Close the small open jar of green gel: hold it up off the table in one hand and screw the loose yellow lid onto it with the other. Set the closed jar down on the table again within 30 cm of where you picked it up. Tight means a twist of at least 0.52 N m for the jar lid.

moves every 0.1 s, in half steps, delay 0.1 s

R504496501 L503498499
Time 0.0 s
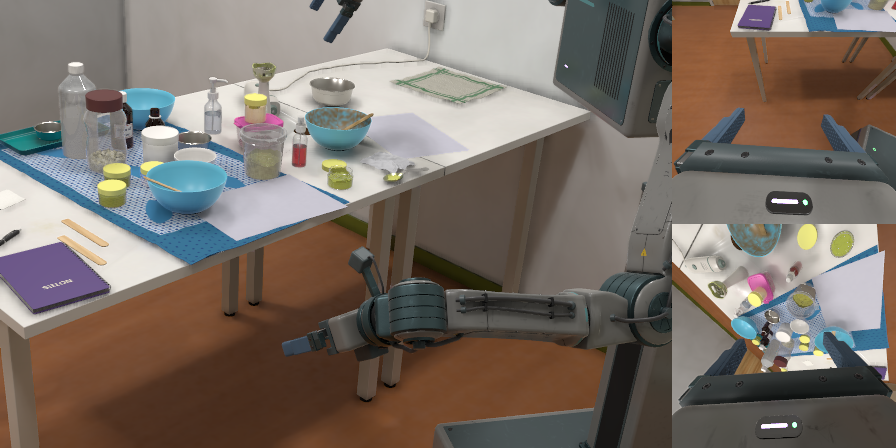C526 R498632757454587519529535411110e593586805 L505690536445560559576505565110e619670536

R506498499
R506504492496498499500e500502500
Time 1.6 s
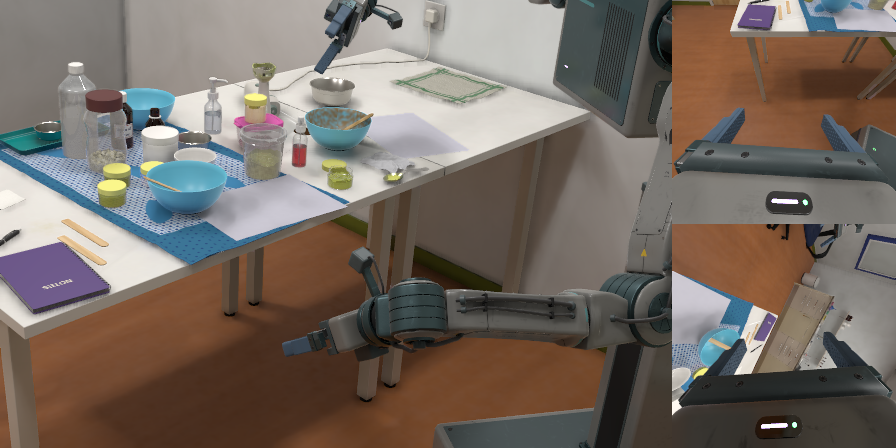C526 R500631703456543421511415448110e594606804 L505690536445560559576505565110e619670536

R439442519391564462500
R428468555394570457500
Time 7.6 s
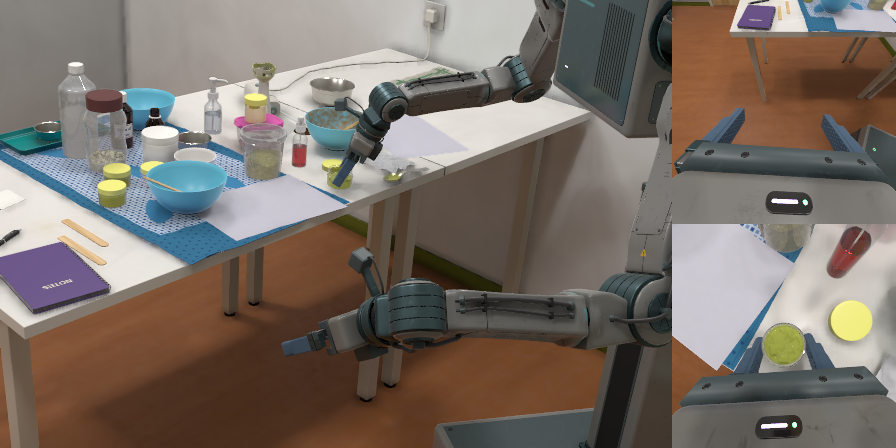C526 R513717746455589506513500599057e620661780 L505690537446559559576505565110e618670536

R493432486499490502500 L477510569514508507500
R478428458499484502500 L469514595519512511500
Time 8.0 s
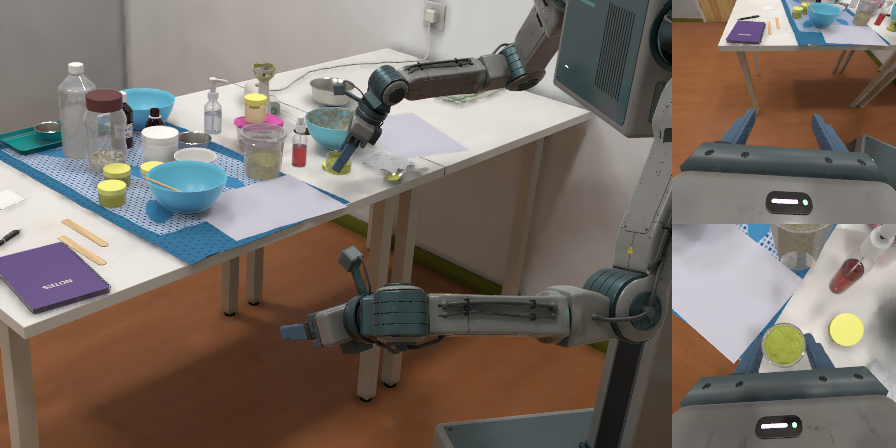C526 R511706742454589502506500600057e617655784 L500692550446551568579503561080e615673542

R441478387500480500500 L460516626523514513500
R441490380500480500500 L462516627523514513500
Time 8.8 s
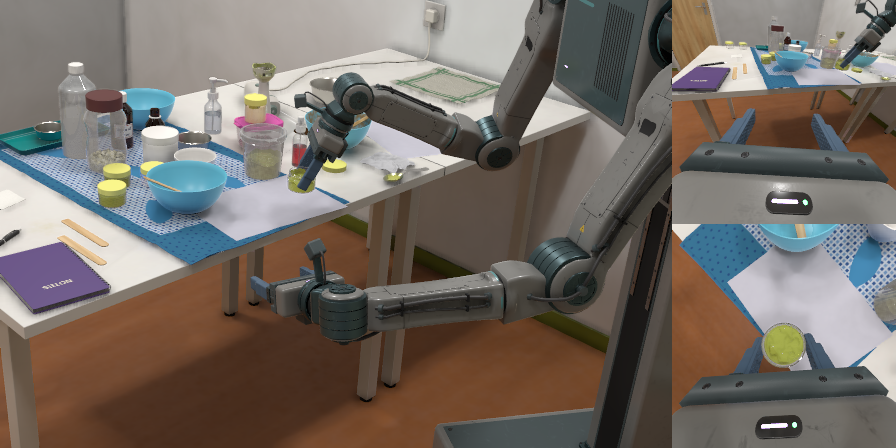C526 R491702700455589492483500599057e598685733 L486698595453521585588500548080e600677570

R455490375500482500500 L477504630519508511500
R458488374499482502500 L479502631518506510500
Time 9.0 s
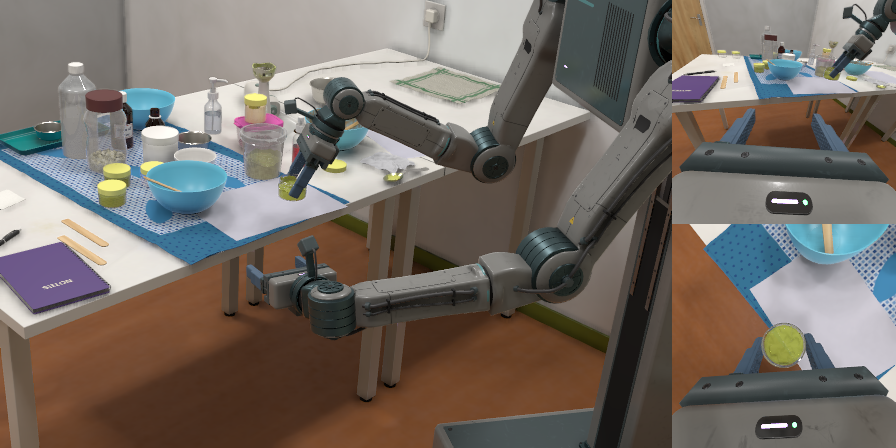C526 R487702689456589490477500597057e593687720 L484699607455514588589500546080e597676577

R458490374499482502500 L483502629516506508500
R460488374499482502500 L485500614514506507500
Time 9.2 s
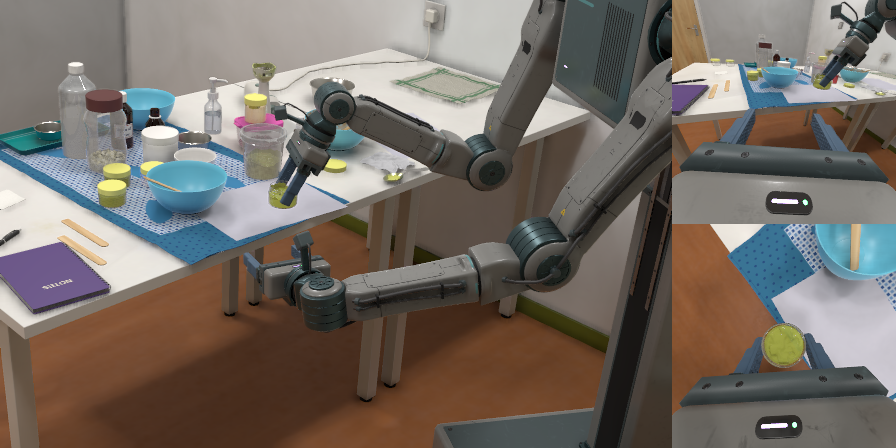C526 R482701675456589486471500596057e587686702 L481700622457507590590500544080e592674587

R461488376500482500500 L490498597511504505500
R467488388500484500500 L494498569508502503500
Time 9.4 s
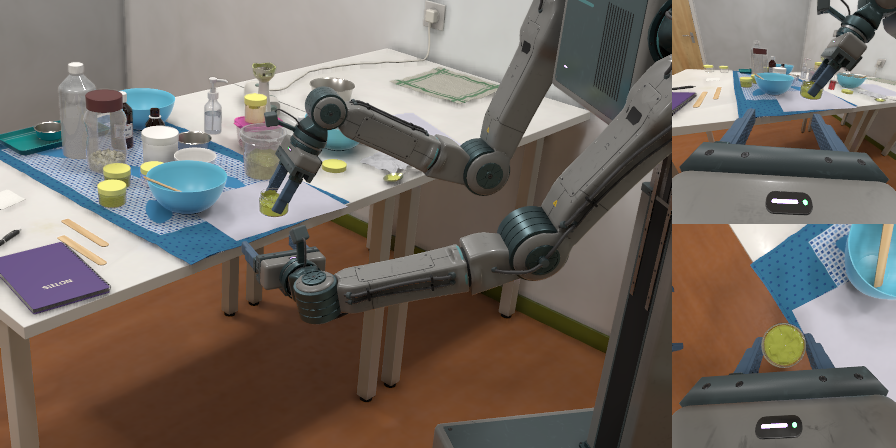C526 R479700666457589484467501594057e586684697 L480700629458503591591501542080e591673589

R472490406500486500500 L497498547
R482492434 L500496522502500501500
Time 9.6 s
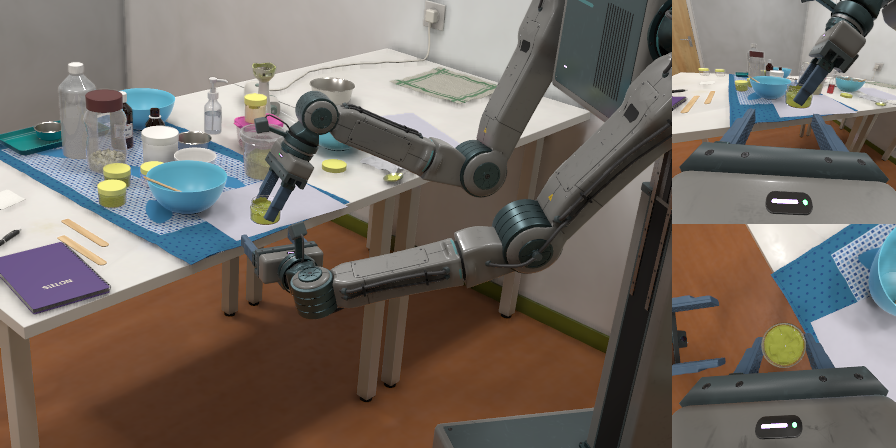C526 R475700656458589483462500593057e582682688 L480700635458501591591500542080e589672593

R489492456499494502500
R496496478 L503496502
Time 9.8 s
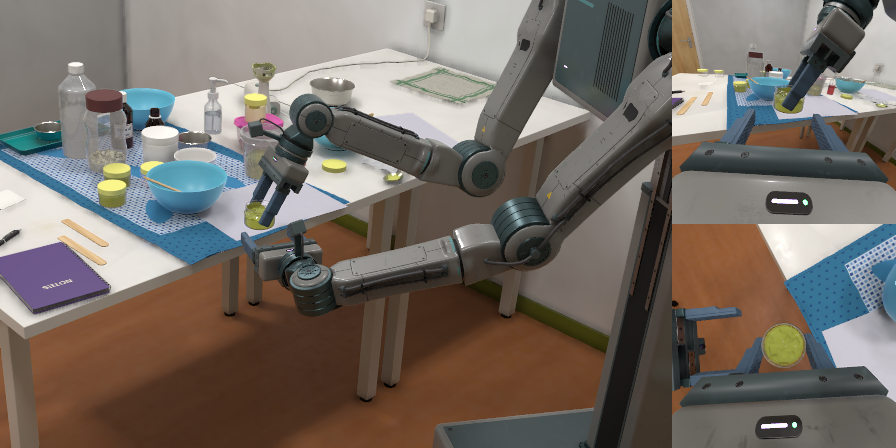C526 R474699650459589481460500591057e580680683 L479700637458500591591500542080e589671595

hold
hold
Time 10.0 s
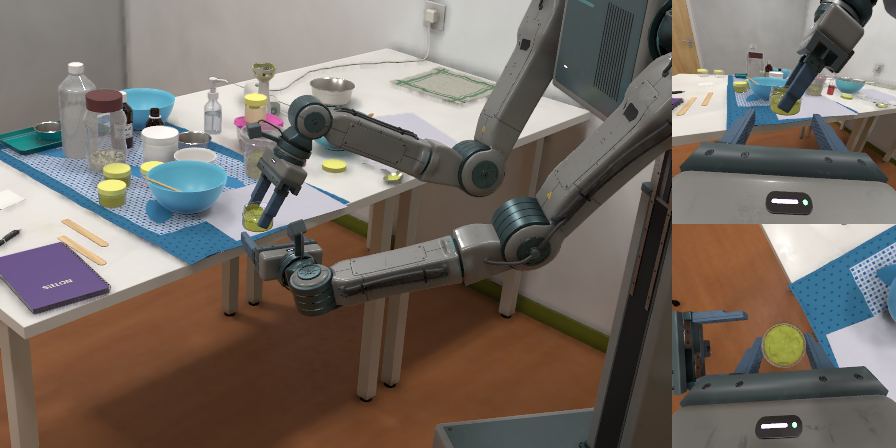C526 R473699649458589481459500591057e580679681 L479700637458500591591500542080e589671595

hold
hold
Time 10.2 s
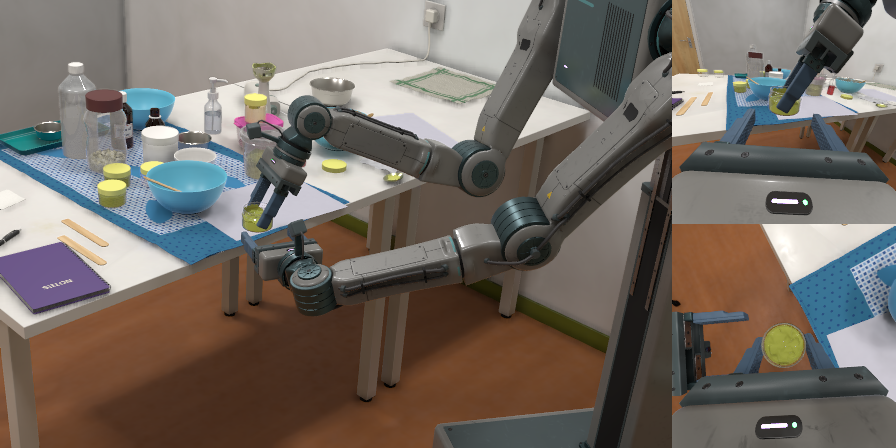C526 R473699649458589481459501591057e580679681 L479700637458500591591500542080e589671595

hold
L503494499
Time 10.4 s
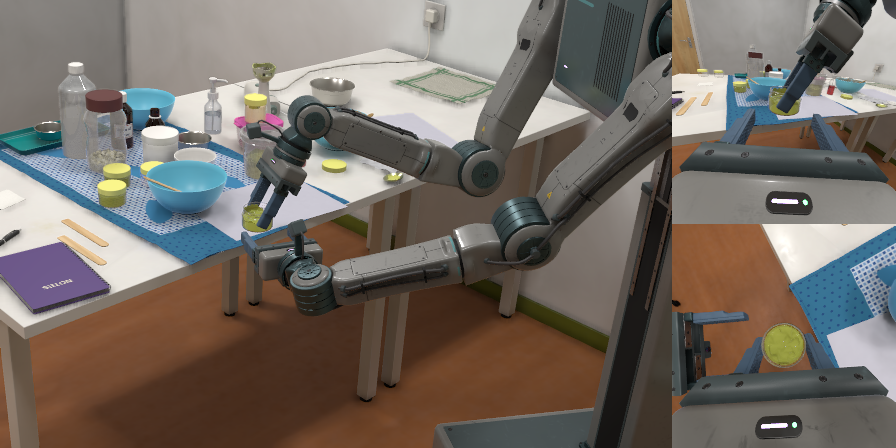C526 R473699649458589481459501591057e580679681 L479700637458500591591500542080e589671595

hold
hold
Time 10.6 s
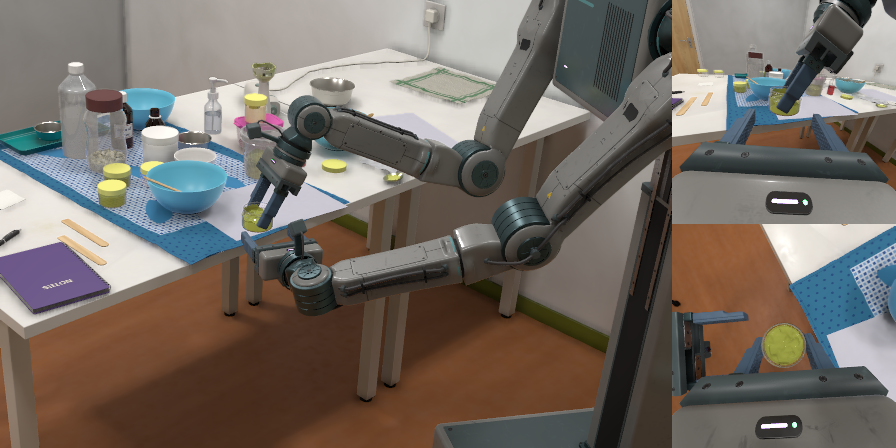C526 R473699649458589481459501591057e580679681 L479700637458500591591500542080e589671595

L504496501
hold
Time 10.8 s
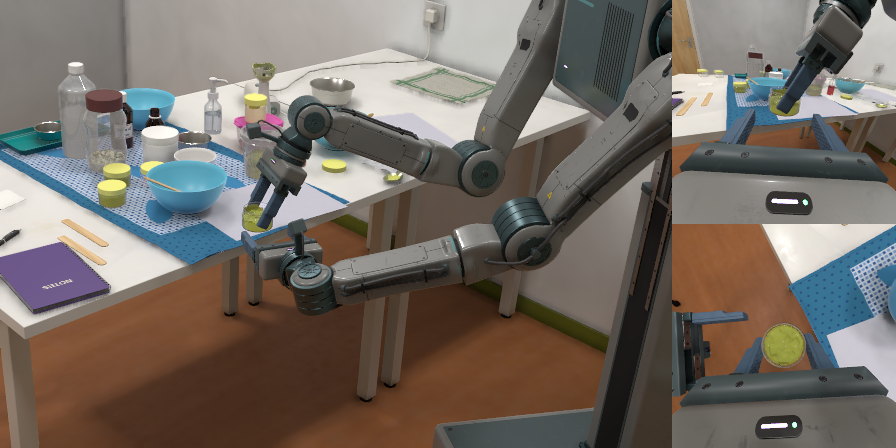C526 R473699649458589481459501591057e580679681 L479700637458500591591500542080e589672595

R503496499
hold
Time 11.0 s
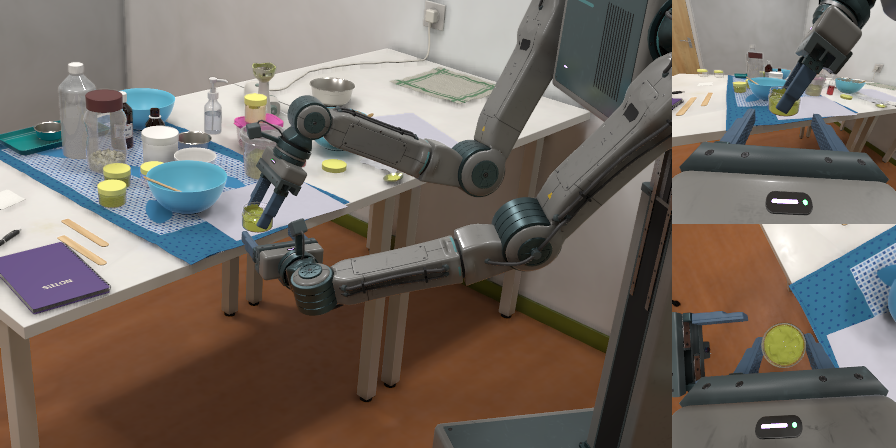C526 R473699649458589481459501591057e580679681 L480700637458500591591500542080e589672595

L499496504
L497496512
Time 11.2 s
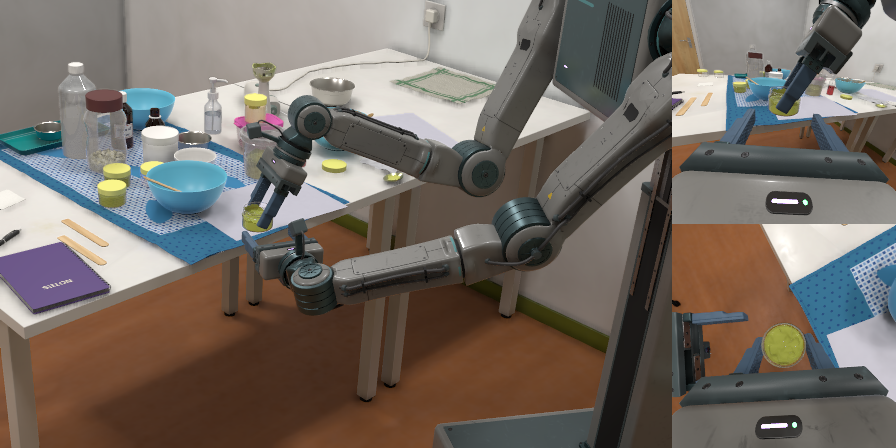C526 R473699649458589481459501591057e580679681 L480700637458500591591500542080e589672595

L489496527
L482496544
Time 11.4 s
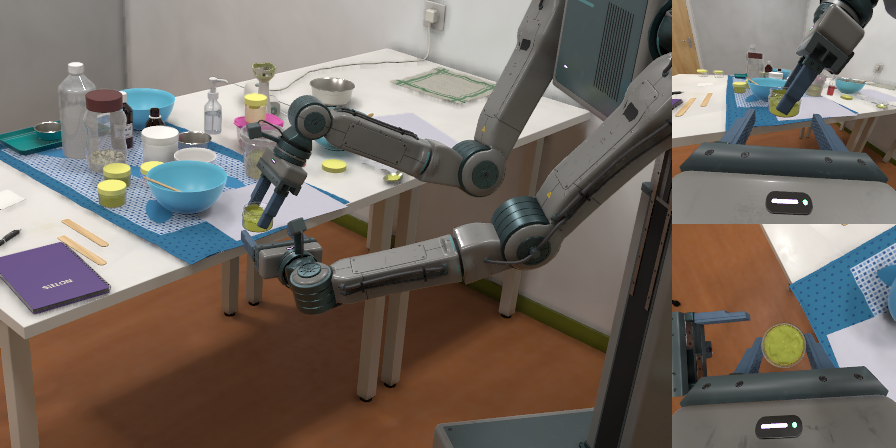C526 R473699649458589481459501591057e580679681 L479699638458500591591500542080e589671595

L478496557
L477498559
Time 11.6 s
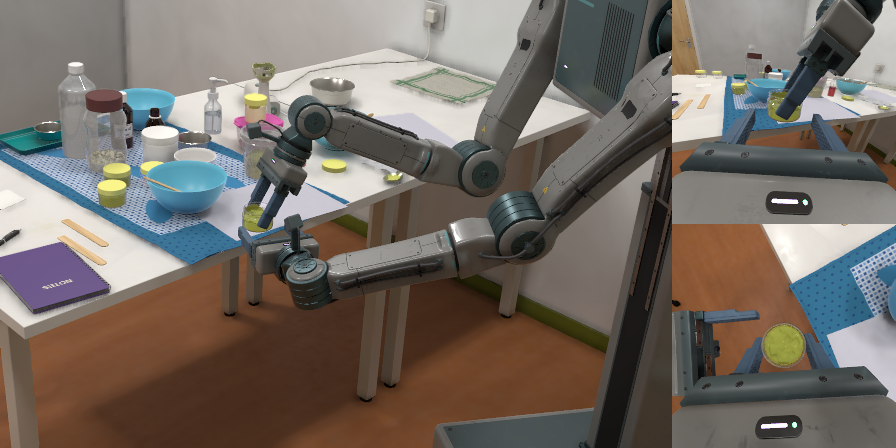C526 R473699649458589481459501591057e580679681 L477699642458500591591500542080e587670597

R502496501 L479496551
L484498538500500500500
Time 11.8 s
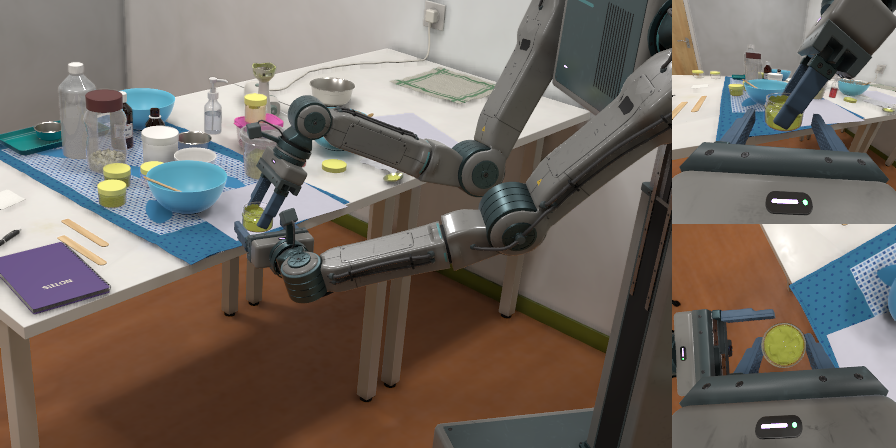C526 R473699649458589481459501591057e580679681 L474699649458500591591500542080e582665599

L492496526
hold
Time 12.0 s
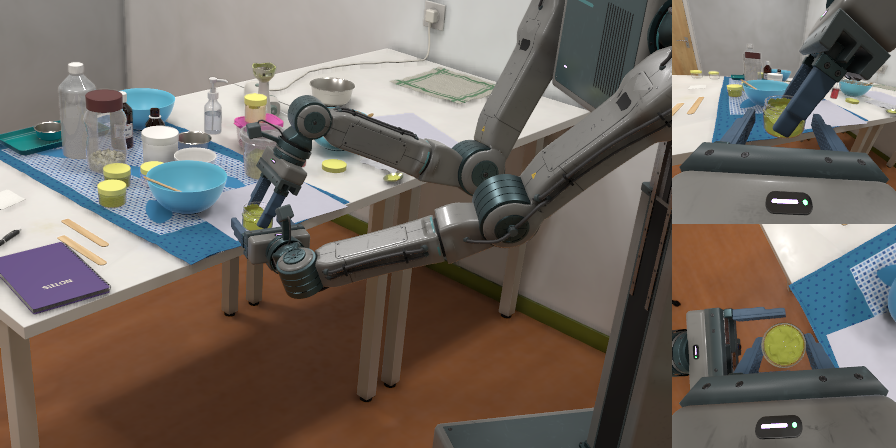C526 R473699649458589480459501591057e580679681 L473700651458500591591500542080e580664600

hold
hold
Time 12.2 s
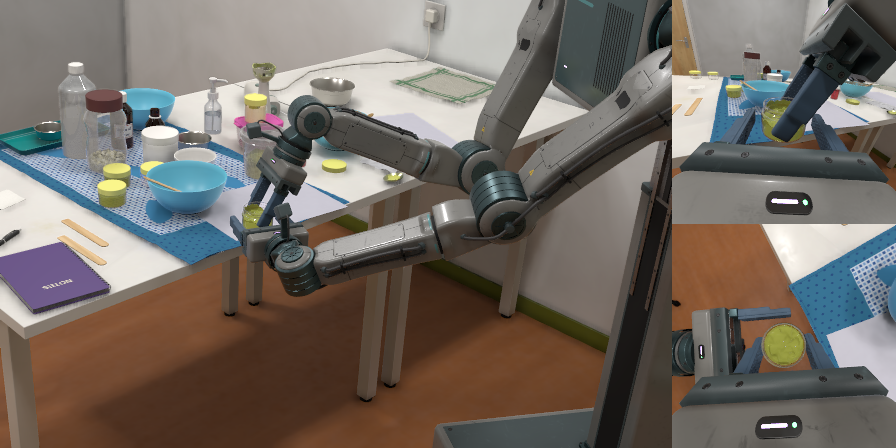C526 R473699649458589480459501591057e580679681 L473699652458500591591500542080e579663601

L503496499500500500460
L503496499500500500460
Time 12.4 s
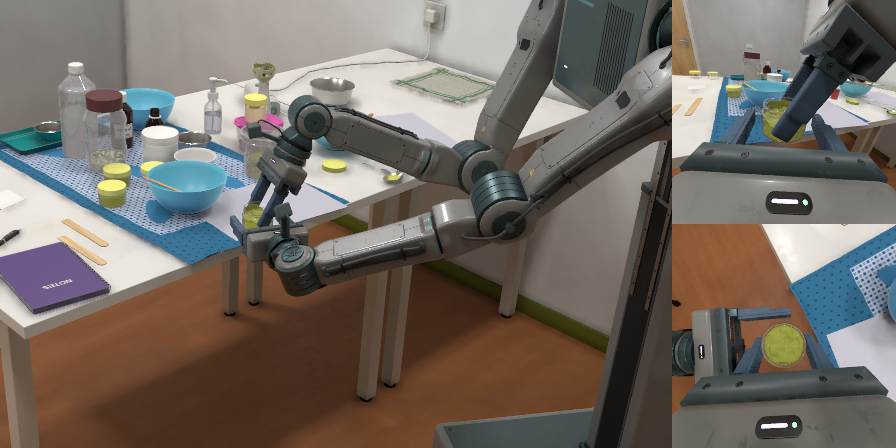C526 R473699649458589481459501591057e580679681 L473699652458500591591500542080e579663601

L503496499500500500460
hold
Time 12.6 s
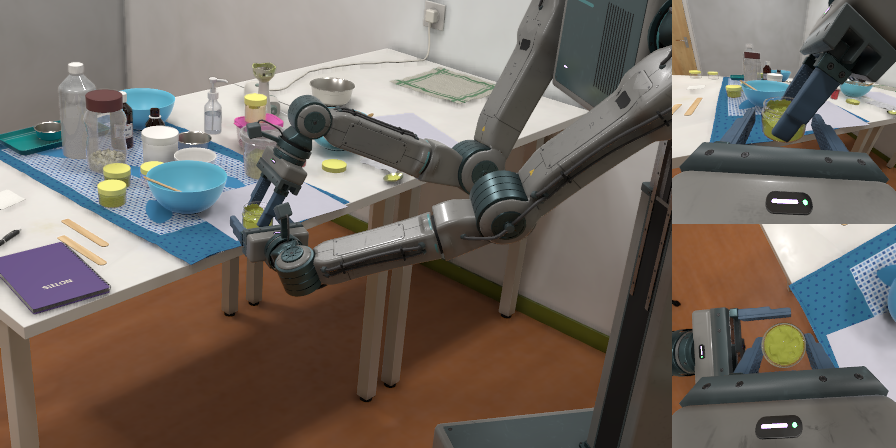C526 R473699649458589481459501591057e580679681 L473699652458500591591500542080e579663601

L504496498500500500460
L504496498500500500460
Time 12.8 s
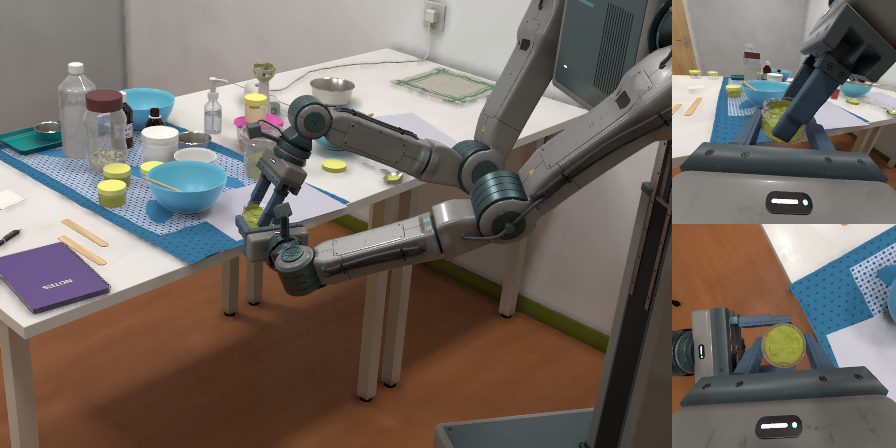C526 R473699649458589481459501591057e580679681 L473699652458500591591500542058e579663601

L504496498500500500490
L503496499500500500490
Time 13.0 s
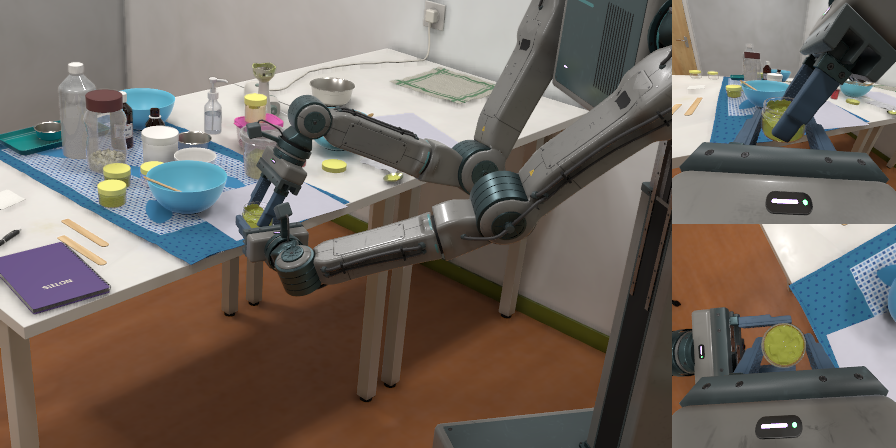C526 R473699649458589480459501591057e580679681 L473699652458500591591500542057e579663601

L503496499500500500490
hold
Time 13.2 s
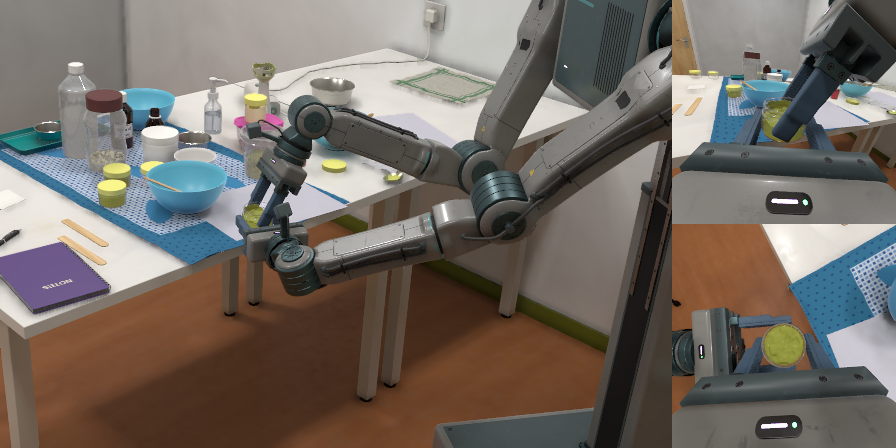C526 R473699649458589480459501591057e580679681 L473699652458500591591500542057e579663601

hold
hold
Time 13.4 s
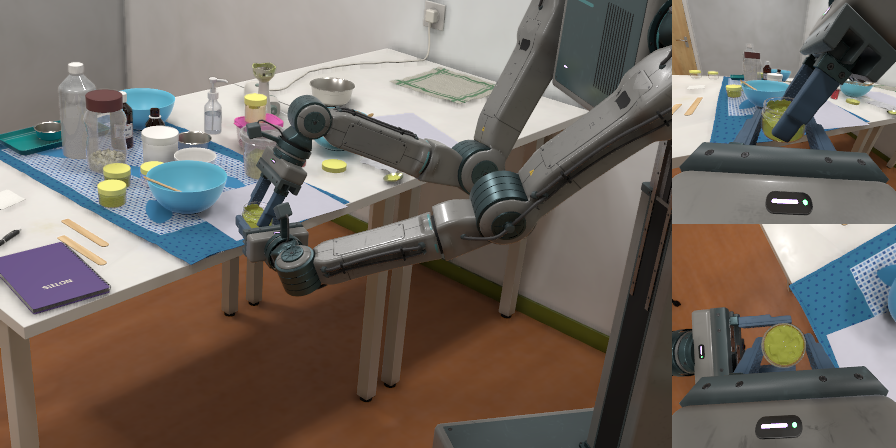C526 R473699649458589480459501591057e580679681 L473699652458500591591500542057e579663601

hold
R503498499502500501530
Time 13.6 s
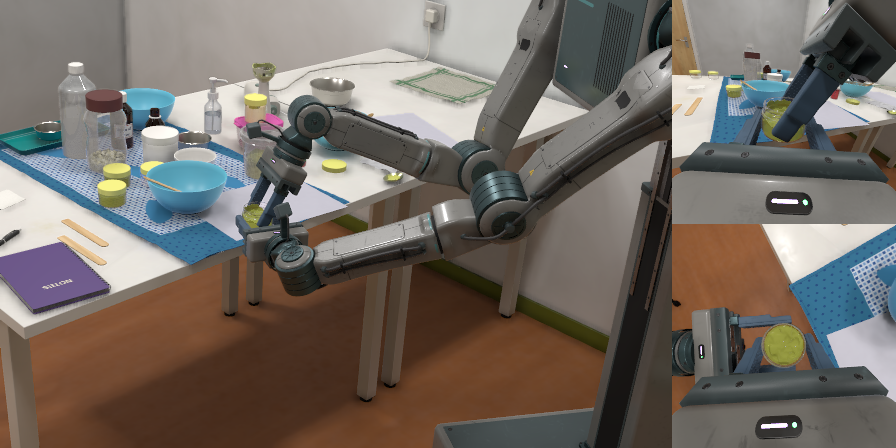C526 R473699649458589480459501591057e580679681 L473699652458500591591500542057e579663601

hold
hold
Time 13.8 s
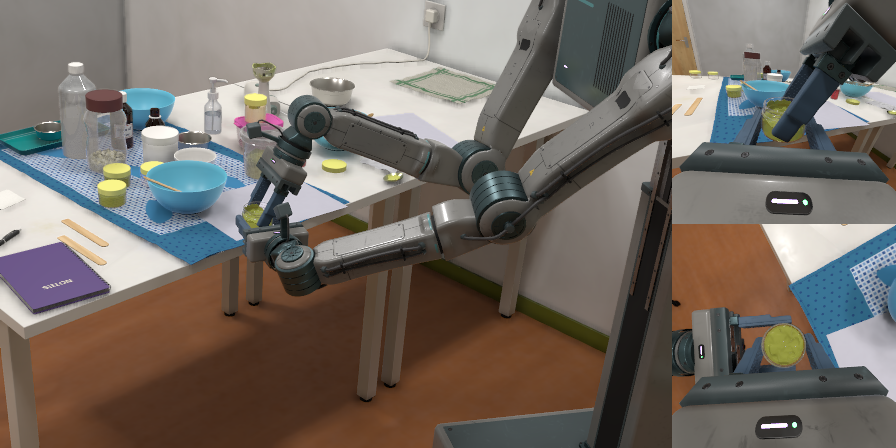C526 R473699649458589481459500591057e580679681 L473699652458500591591500542057e579663601

hold
hold
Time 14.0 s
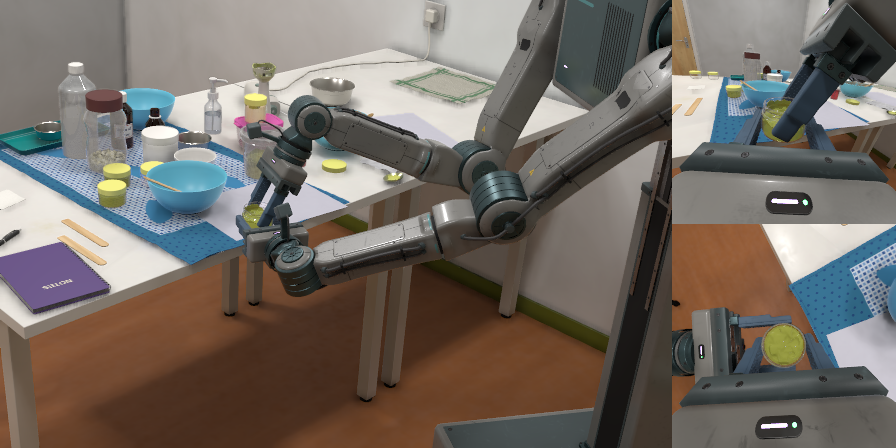C526 R473699649458589481459500591067e580679680 L473699652458500591591500542057e579663600

hold
hold
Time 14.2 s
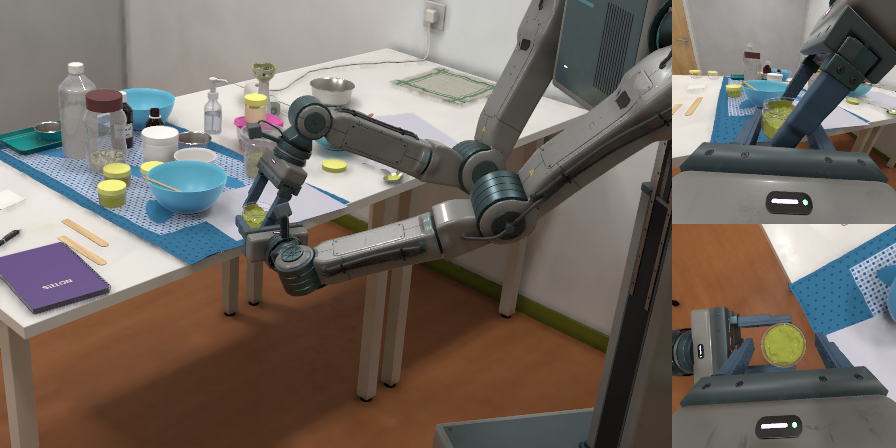C526 R473699649458589481459500591087e580679680 L473699652458500591591500542057e579663601

hold
R504492501
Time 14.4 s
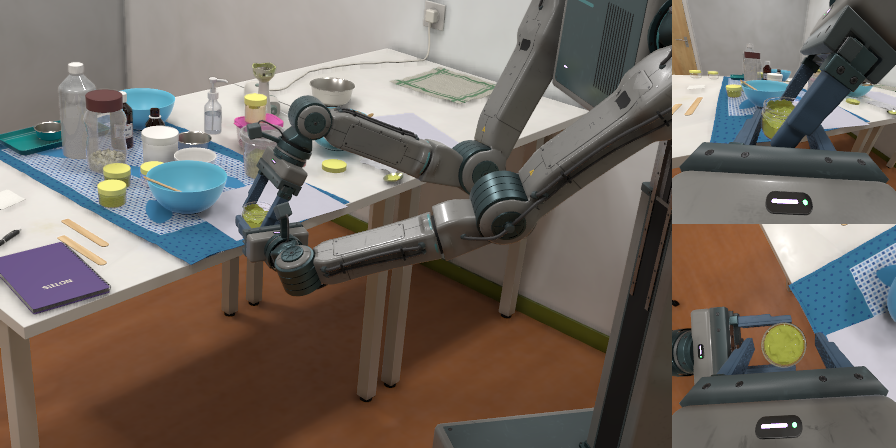C526 R473699649458589481459500591087e580679680 L473699652458500591591500542057e579663601

R508482503
R517464507
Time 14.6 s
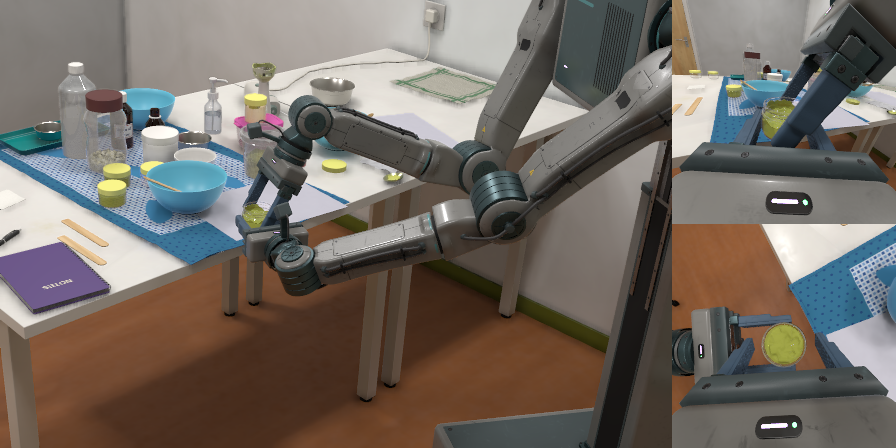C526 R473699649458589481459500591087e580679680 L473699652458500591591500542057e579663601

R527444511
R537430523501496498500
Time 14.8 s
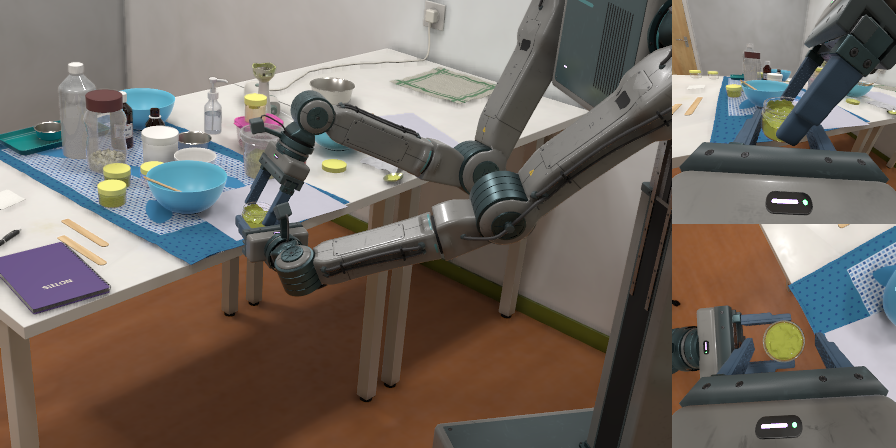C526 R475696649458589481459500591087e580679680 L473700652458500591591500542057e579663601

R543426539503488499500
R543440561506478499500
